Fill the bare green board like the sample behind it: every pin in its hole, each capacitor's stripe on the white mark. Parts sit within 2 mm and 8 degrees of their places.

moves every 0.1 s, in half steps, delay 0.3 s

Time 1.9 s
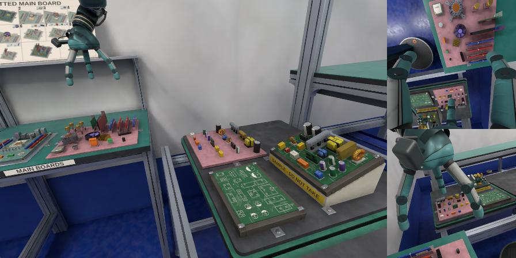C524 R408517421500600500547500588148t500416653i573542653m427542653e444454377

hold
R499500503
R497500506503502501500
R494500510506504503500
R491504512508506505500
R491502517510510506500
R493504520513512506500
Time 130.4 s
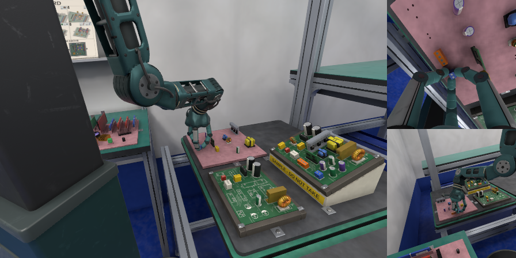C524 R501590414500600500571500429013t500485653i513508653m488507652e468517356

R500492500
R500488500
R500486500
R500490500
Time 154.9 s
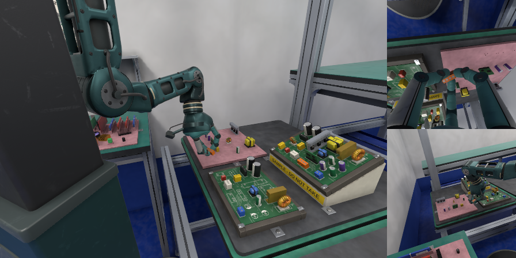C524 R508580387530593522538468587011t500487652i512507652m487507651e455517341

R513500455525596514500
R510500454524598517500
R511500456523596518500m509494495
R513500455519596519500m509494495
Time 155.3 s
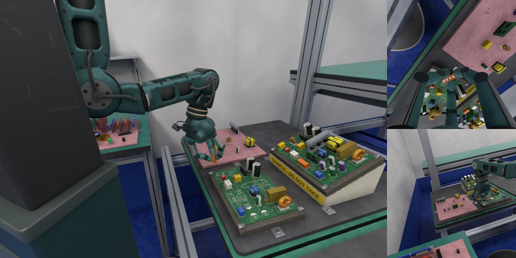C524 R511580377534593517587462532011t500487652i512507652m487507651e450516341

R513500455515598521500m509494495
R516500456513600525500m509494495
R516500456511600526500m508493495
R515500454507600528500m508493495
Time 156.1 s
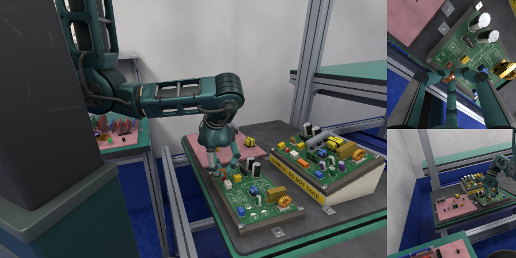C524 R516580357513599499540494409011t500487652i512507652m487507651e450517348

R509502457502598499500m508493495
R508510462499586498500m508493495
R507518470498570496500m508493495
R505518479498544496500m508493495
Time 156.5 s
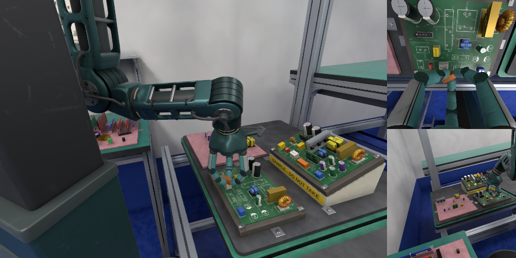C524 R519580348502600497467498406011t500487652i512507652m487507651e450517351

R502514490499522498500m508493495
R501510497500508500500m508493495
R500508500m508493495
R500504500499500498500m508493495
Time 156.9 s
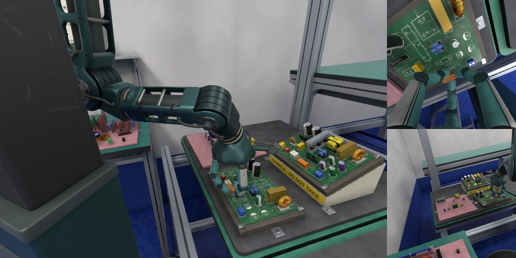C524 R520584342502600496430498429011t500487652i512507652m487507651e445516353

Rm508493495
Rm508493495
Rm508493495
Rm508493495
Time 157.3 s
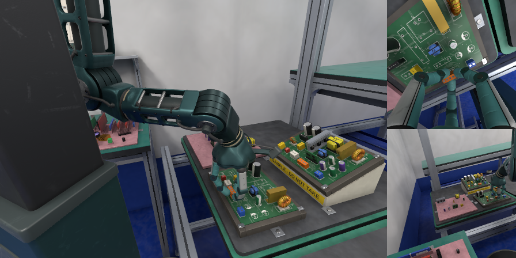C524 R520585342502600496428499431011t500487652i512507652m487507651e445516353

Rm508493495
Rm508493495
Rm508493495
Rm508493495
R502502499497502504500m508493495
R503504501496502506500m508493495
R503504501m508493495
R500504500m508493495
R497506499m508493495
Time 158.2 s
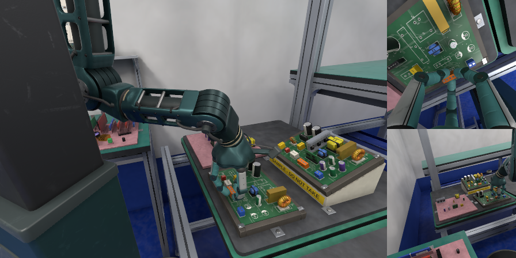C524 R520585342501600495428498431011t500487652i512507652m487507651e445516353

R497508499m508493495
Rm508493495
Rm508493495
Rm508493495
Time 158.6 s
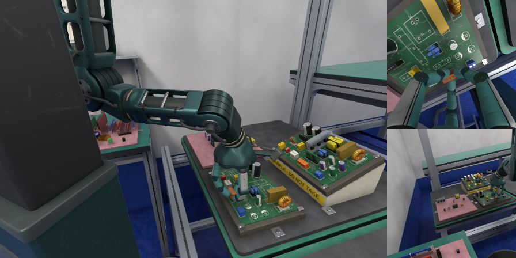C524 R520586341499600494428496431011t500487652i512507652m487507651e446516352

Rm508492495
Rm508492495
R500502500m508492495
Rm508492495
Rm508492495
Rm508492495
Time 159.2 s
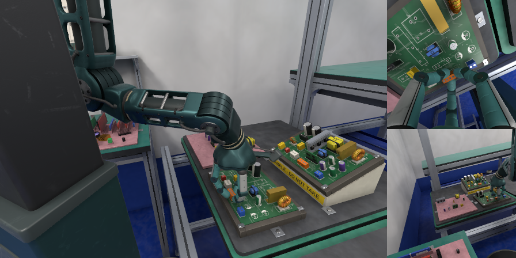C524 R520587341499600494428496431011t500487652i512507652m487507651e446516352

Rm508492495
Rm508492495
Rm508492495
Rm508492495
Rt500506497i493496496m506494496
Rt500502499i498499499m502498499
Rt500499500i501500500m499500500
Rt500499500i501501500m499501500
Rt500498500i501501500m499501500
Rt500498500i502501500m498501500
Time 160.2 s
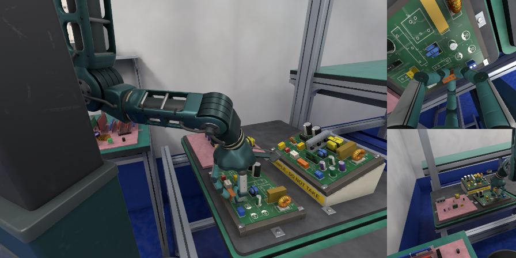C524 R520587341499600494428496431012t500487652i512507652m487508652e446516352

Rt500497500i502501500m498501500
Rt500497500i502501500
Ri502501500
Rt500498500i502501500
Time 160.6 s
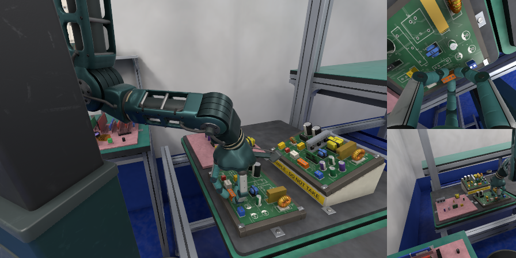C524 R520587341499600494428496431016t500484652i514508652m485509652e446516352

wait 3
R500496500
R500488500
R500470500
R500450500t500502500i498499500m501499500
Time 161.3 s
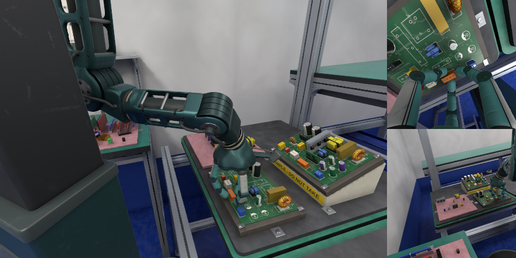C524 R520587341499600494428496431022t500481652i517510652m483510652e446516352

R501434502t500502499i497498499m502499499
R501424506t500506498i493496497m507496497
R501420524501496502500t500500501i501500500m499500500
R502426548501492502500t500502499i498499499m502499499
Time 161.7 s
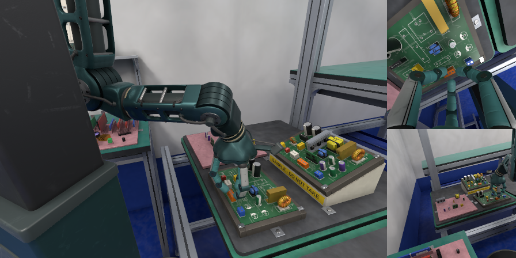C524 R520581341500600494428496431022t500481652i516509652m483510652e445516353

R503446584501486502500t500499501i502501502m498501502
R502468614503482501500t500501499i499499500m501500500
R501484632503480501500t500504499i495497498m504497498
R499494638503478501500t500499501i501501501m500500501
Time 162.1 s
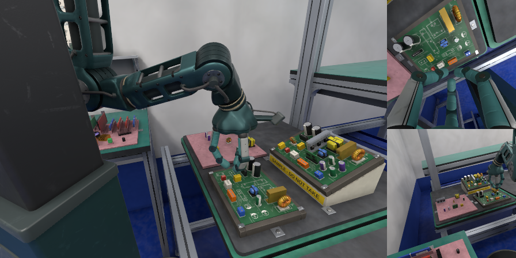C524 R521565347499600494430496429016t500484652i513508651m486508651e445516351

R495500640504476500500
R492502637505476502500
R489506636505476502500
R486514635504476500500
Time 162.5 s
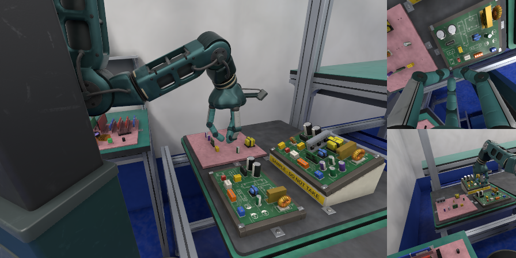C524 R521560373500600495441495419010t500486651i511506651m488507650e449516344

R482532631504476500500
R478550628504478500500
R476566625504478500500
R476572616504478500500
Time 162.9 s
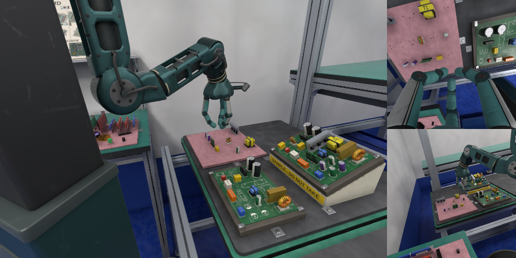C524 R518561402500600497456497410017t500483653i514508653m486508652e460517348

R477568600504480500500
R481558577504484500500
R488540547503490501500
R495522521503496501500
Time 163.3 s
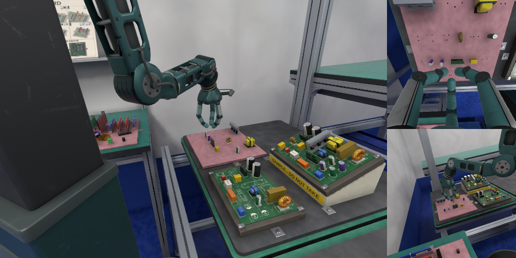C524 R513573428500600498472498404017t500483653i514508653m486508652e469516359

R498510505
R501506502
hold
hold
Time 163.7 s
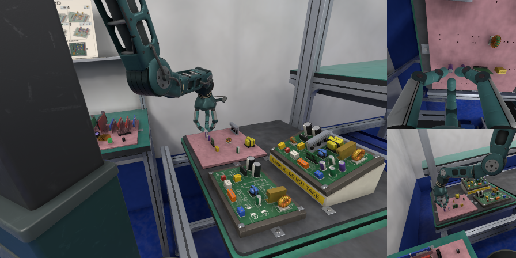C524 R510582440500600499479499402017t500483653i514508653m486508652e472514367

hold
hold
hold
R500502500500508500500
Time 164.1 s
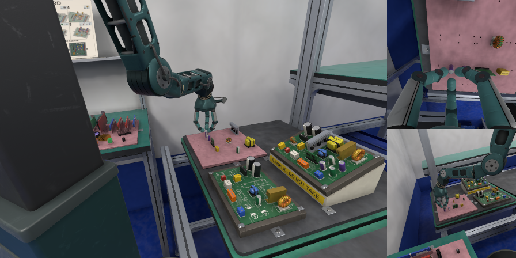C524 R510583440500600500479500402017t500483653i514508653m486508652e472514367

R500502500500514500500
R501506502500518500500
R501510502500518500500
R501514502
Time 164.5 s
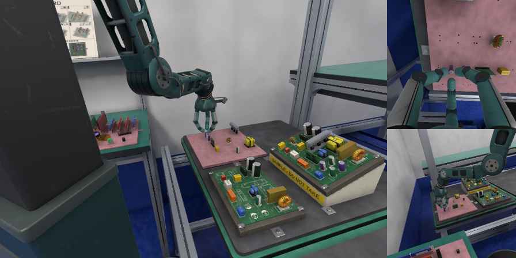C524 R510583440500600500476500403017t500483653i514508653m486508652e472514367

R500518500
R500514500
R500510500
hold
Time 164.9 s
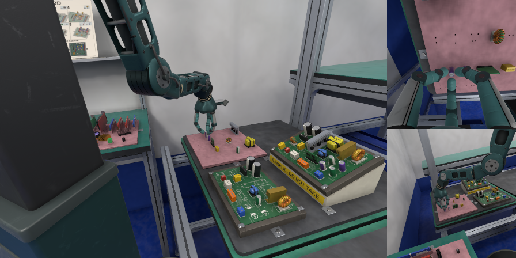C524 R510586441500600500467500406017t500483653i514508653m486508652e472514368

hold
hold
R500500500500502500500t500505500i495497500m504498500
hold
Rt500505500m504497500
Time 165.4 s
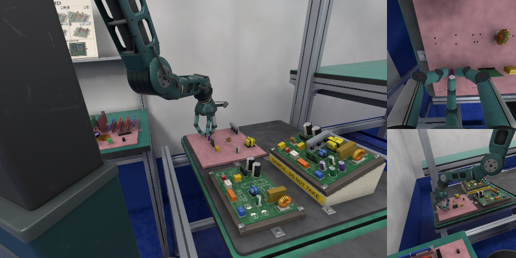C524 R510587441500600500467500406017t500483653i514508653m486508652e472514368

Rt500501499i498499499m501499499
Rt500504498i494497497m505497497
Rt500507496i490494494m509495494
Rt500509496i488493493m511493494
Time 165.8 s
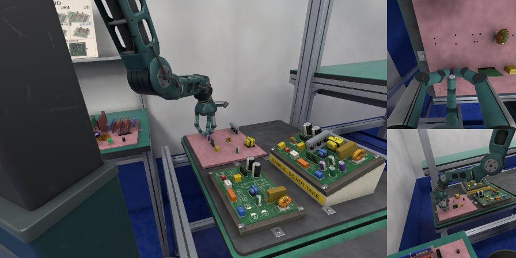C524 R510587441500600500466500406010t500487653i512507653m488507653e472514368

hold
R500498500
R500494500
R499490498
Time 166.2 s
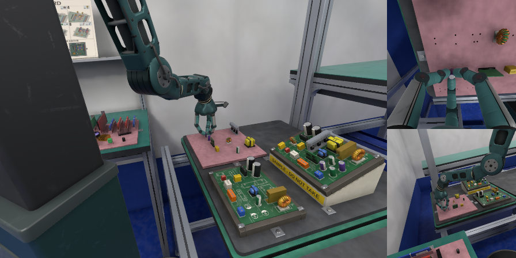C524 R510588441500600500466500406008t500488652i511506652m489506652e472514368

R500486500
R500488500
R500494500
R500498500
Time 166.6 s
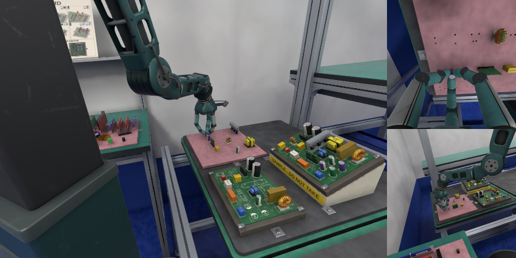C524 R510586440500600500466500406008t500488652i511506652m489506652e472514368

hold
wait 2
R500492500
R499484498
R501470488
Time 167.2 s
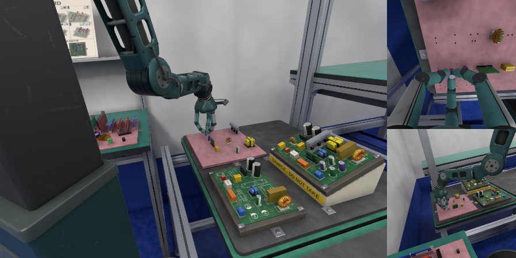C524 R510585441500600500466500406008t500488652i511506652m489506652e472514368

R503460476
R508464446
R514476418499500498500
R518488392
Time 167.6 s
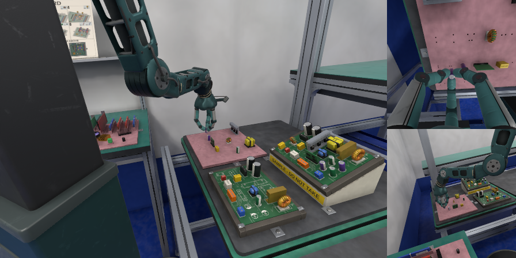C524 R510580439500600500466500406008t500488652i511506652m489506652e471514366

R522496376
R521500370497502499500
R522502372
R522502372
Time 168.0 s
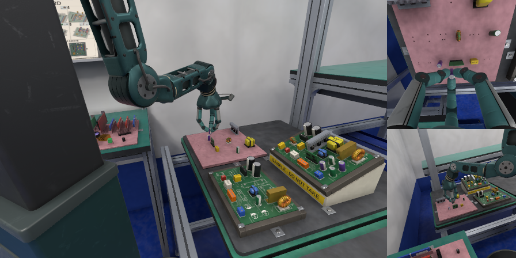C524 R514575420501600500466501406008t500488652i511506652m489506652e466517355

R524502371497500499500
R523502369496502497500
R524500371
R523500369
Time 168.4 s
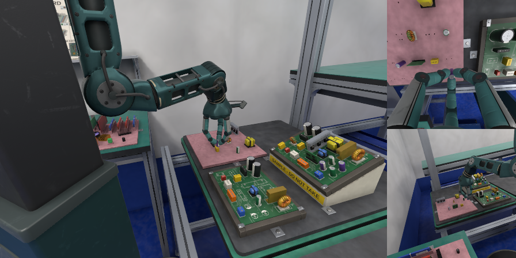C524 R518576393501600500465500406008t500488652i511506652m489506652e455517344

R523502369
R524508371497502499500
R524514375
R521522392
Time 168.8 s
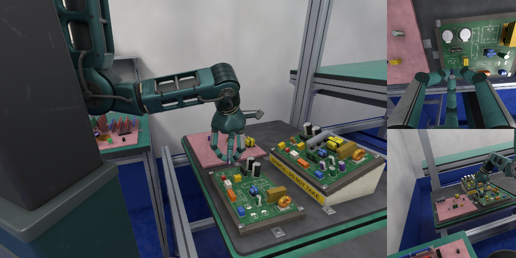C524 R523575365502600500464501407008t500488652i511506652m489506652e449516347

R517530415496500500500
R510526445
R506518472
R502510490
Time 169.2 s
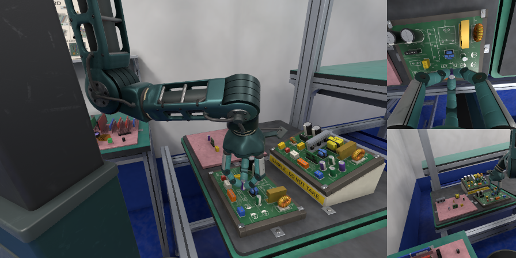C524 R527579341503600500463501407008t500488652i511506652m489506652e456517349

R501506497
R500504500
hold
hold
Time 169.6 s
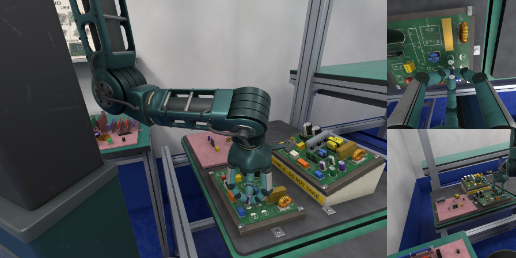C524 R528582335503600498464499407008t500488652i511506652m489506652e460517348

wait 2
R500502500
R500504500499500498500
R500504500
R498504501
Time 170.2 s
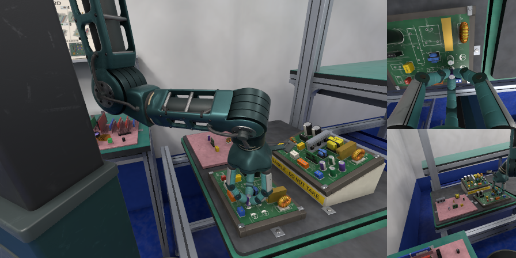C524 R528583335503600498464499407008t500488652i511506652m489506652e460517348

R500506500
R500506500
hold
hold
